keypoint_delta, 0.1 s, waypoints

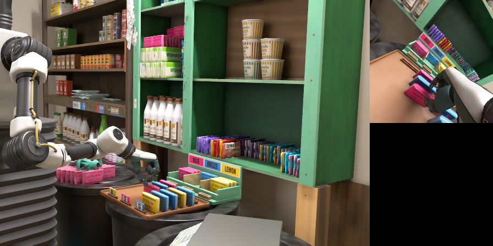R -117 371 1457, 28 96 6, 77 -26 58, 14, tips 15 26 124, 15 67 125, 7 44 74, -10 40 66, -22 39 60. Base. Camera 1087, 0 11 99, 100 -2 0

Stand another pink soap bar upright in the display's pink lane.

R501510501497502497504499502t500501500i500499500m500500500r500500500l500500499 B501500500
